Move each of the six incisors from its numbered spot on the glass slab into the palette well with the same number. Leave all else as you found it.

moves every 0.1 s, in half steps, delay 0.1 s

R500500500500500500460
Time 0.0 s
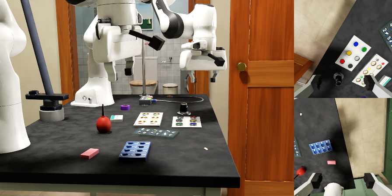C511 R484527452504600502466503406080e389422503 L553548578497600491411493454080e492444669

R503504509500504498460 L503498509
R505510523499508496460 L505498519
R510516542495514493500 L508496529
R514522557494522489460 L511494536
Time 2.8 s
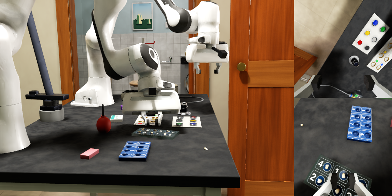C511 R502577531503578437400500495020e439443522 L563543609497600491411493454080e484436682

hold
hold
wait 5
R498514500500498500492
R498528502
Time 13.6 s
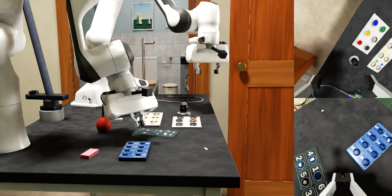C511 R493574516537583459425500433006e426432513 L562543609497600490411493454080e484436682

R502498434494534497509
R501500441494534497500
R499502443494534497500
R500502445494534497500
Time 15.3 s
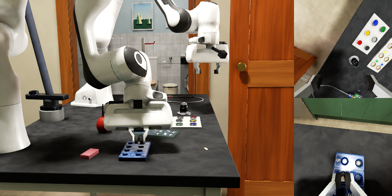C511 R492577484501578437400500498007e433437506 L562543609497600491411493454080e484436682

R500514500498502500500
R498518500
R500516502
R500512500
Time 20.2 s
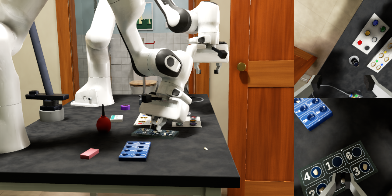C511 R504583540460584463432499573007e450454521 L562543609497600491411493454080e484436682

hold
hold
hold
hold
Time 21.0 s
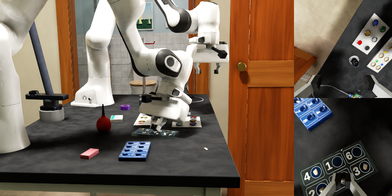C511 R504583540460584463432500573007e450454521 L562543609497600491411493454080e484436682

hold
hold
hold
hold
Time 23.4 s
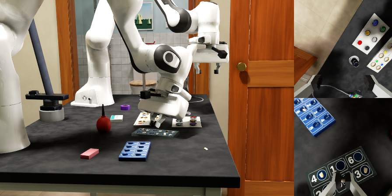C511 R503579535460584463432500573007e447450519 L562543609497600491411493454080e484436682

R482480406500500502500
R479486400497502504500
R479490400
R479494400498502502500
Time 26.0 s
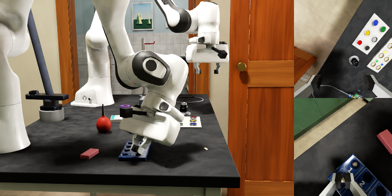C511 R490582476456581461434500575007e441444501 L562543609497600491411493454080e484436682

R500502500500500500514
hold
hold
hold
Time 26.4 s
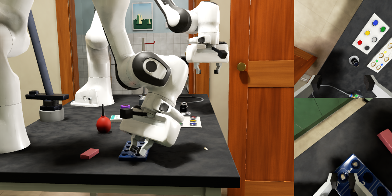C511 R490582476456581461434500575021e441445501 L562543609497600491411493454080e484436682

hold
hold
R503486507500504500500
R505474517500510500500
R514468539500516498500
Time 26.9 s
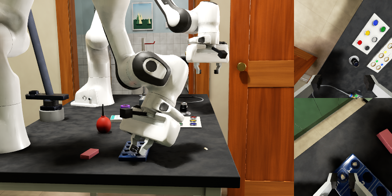C511 R490581477455581462435500576021e441444501 L562543609497600491411493454080e484436682

R521472558502522498500
R532476580502528498500
R535484590500532500500
R537490599500532500500
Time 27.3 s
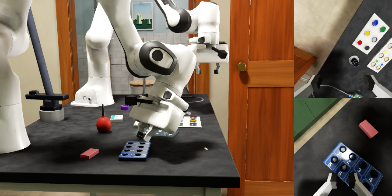C511 R495575489451582470449500586021e440443504 L563543609497600491411493454080e484436682

R536494597502532498500
R538498597502532498500
R536504595502532498500
R536508595502530498500
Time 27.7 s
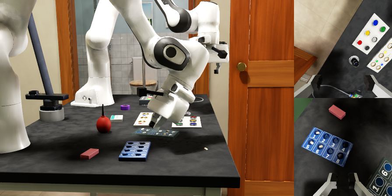C511 R503573510446583484472500596021e445447508 L562543609497600491411493454080e484436682

R535508586500528498500
R529510575500524498500
R523512562500520498500
R518514543502516498500
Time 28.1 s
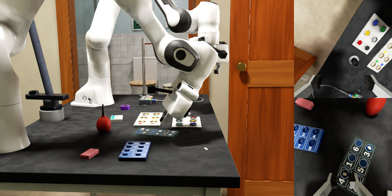C511 R511575529445583496493500600021e450453512 L562543609497600491411493454080e484436682

R512514528502512498500
R506512513
R501508506500502500500
hold
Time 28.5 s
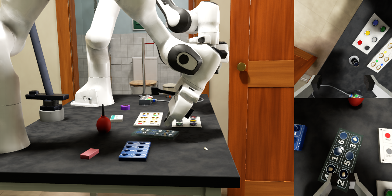C511 R514578537446584501502500600021e453457514 L562543609497600491411493454080e484436682

hold
R502500500
hold
hold
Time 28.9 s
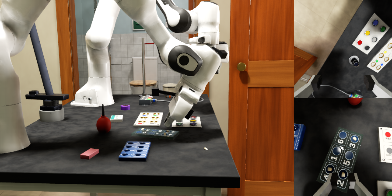C511 R514578537446584501503500600021e453457514 L562543609497600491411493454080e484436682

hold
R500508500500502500492
R500518500
R500522500500502500500
R500518500
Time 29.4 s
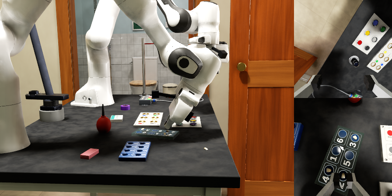C511 R514581537445584502504500600013e454458514 L562543609497600491411493454080e484436682

R500512500
R500508500
hold
hold
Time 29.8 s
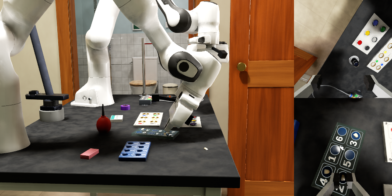C511 R514583537446584502504500600013e455460514 L562543609497600491411493454080e484436682

R500500500500500500495
hold
hold
hold
hold
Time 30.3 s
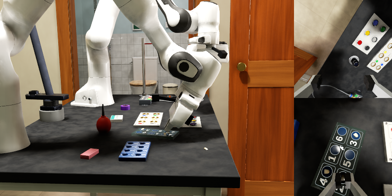C511 R514583537446584502504500600007e455460514 L562543609497600491411493454080e484436682

hold
R497488495500504500500
R490476486500510500500
R482468471500518500500
R470470455500522500500
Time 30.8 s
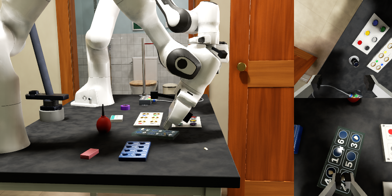C511 R513580535446584505509500600007e453458513 L562543609497600491411493454080e484436682

R461474437500526500500
R453478426502530500500
R449486421502532500500
R449490421500532500500
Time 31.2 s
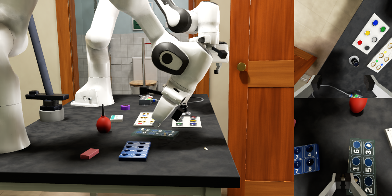C511 R503574521448584517530500595007e445448507 L562543609497600490411493454080e484436682

R447494421500532502500
R450498419500532500500
R451502422500530500500
R454504428500528502500
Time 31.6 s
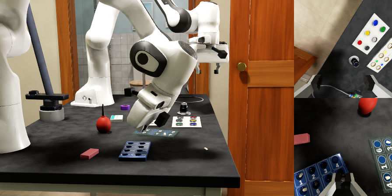C511 R492574503454584529553499585007e437441501 L562543609497600490411493454080e484436682

R459508437500526502500
R465510448500522500500
R477512464498514500500
R485512478500510500500
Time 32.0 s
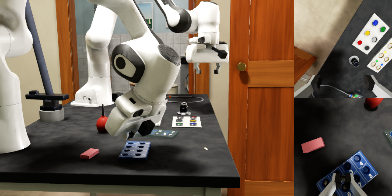C511 R483575490460584537568499573007e433439496 L562543609497600490411493454080e484436682

R492510489500506500500
R497506491
hold
R500502500
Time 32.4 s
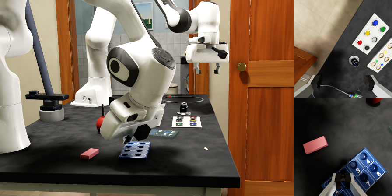C511 R481577488462584539570499571007e433439494 L562543609497600491411493454080e484436682

hold
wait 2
R500508500
R500514500500502502500
R500518502
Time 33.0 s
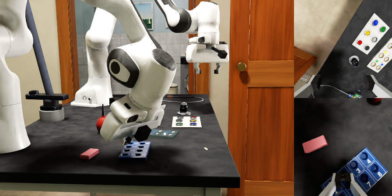C511 R482579488462584538570500571007e433440494 L563543609497600491411493454080e484436682

R502516500500500500500
R500512500
R500508500
hold
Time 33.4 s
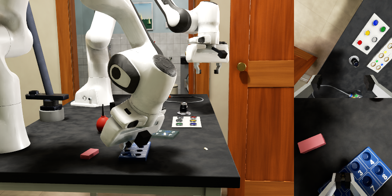C511 R481582488461584539571500571007e435442493 L562543609497600491411493454080e484436682

R500502500500500500513
hold
hold
hold
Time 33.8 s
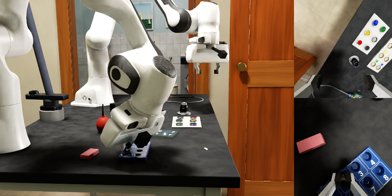C511 R482582488461584539571500571015e436442493 L562543609497600491411493454080e484436682

hold
hold
R503488505500506500500
R508476511502512500500
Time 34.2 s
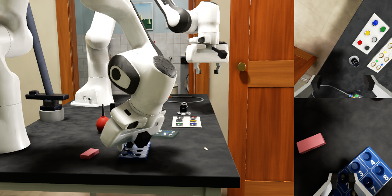C511 R482582488461584539571500570020e436442493 L562543609497600491411493454080e484436682

R518470525502518502500
R526472540503524505500
R538474554506528503500
R545482562506532503500
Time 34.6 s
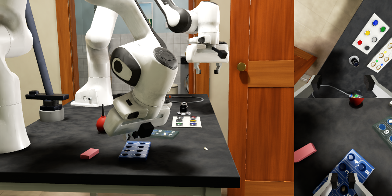C511 R486576495467582546581500558020e433439495 L562543609497600491411493454080e484436682

R548488568506534503500
R548494568506534503500
R548498568506534501500
R548502568506534501500e512508502
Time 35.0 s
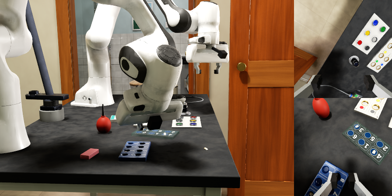C511 R497573510478580556594501535020e434440497 L562543609497600491411493454080e484436682

R546506568506534501500
R545508564506534499500
R540512557506530499500
R532514545506524499500
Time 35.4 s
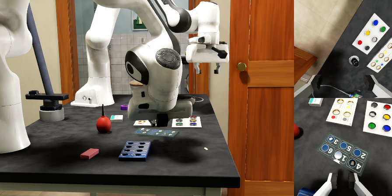C511 R508574524493577563599500510020e438442499 L562543609497600491411493454080e484436682

R523514532504518499500
R515514519502512498500
R507510509502506500500
R501506504500502500500
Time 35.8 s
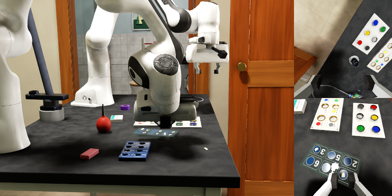C511 R512577530501576565600500499020e441445499 L562543609497600491411493454080e484436682

R502502500
R500502500
R500502500
hold
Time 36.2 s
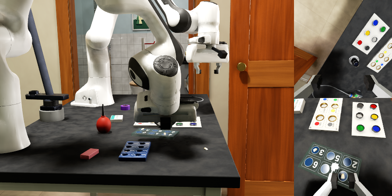C511 R513578531501576565600500498020e442446499 L562543609497600491411493454080e484436682

hold
R500508500500504500493
R498518498
R498522500500502500500
R500518500
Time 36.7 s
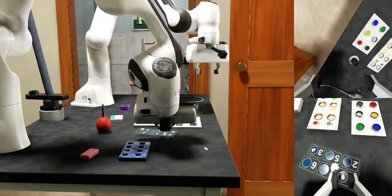C511 R513580530502576565600500496013e443447499 L562543609497600491411493454080e484436682

R500512500
R500506500
R500504500
hold
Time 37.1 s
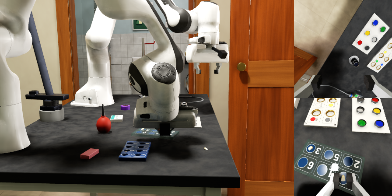C511 R512583530503576565600500496013e444448498 L562543609497600491411493454080e484436682

R500500500500500500495
hold
hold
hold
hold
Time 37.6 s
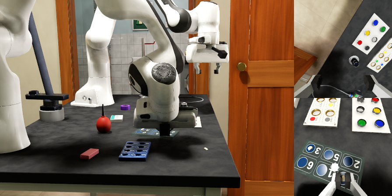C511 R513583530503576565600500496007e444449498 L562543609497600491411493454080e484436682

hold
R497488495500506500500
R491474491500512500500
R479466477500520500500
R463468464498526500500
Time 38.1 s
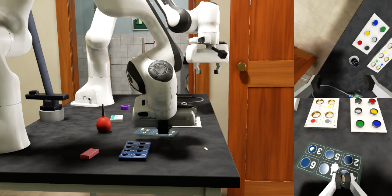C511 R512580529506576565600500491007e442446499 L562543609497600491411493454080e484436682

R447472449498530500500
R436480442498534502500
R435490437498534502500
R438498442500532502500
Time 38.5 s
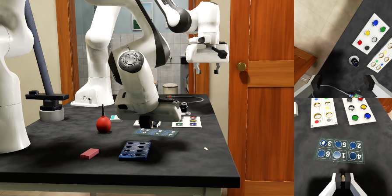C511 R502574521519576562596499471007e431437499 L563543609497600490411493454080e484436682

R445506447500528502500
R456510457500524502500
R470512471500518502500
R481514481500512502500
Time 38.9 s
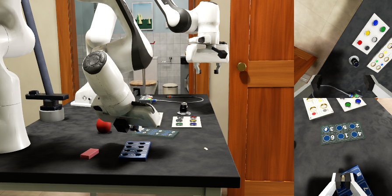C511 R488575508534577554585499448007e424433498 L562543609497600490411493454080e484436682

R489512490500506502500
R497508495
R500504500
hold
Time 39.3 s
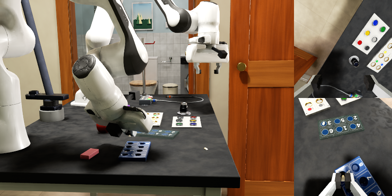C511 R486577505536577552582500443007e425434496 L562543609497600491411493454080e484436682

hold
hold
R500508500
R498516500
R498518500
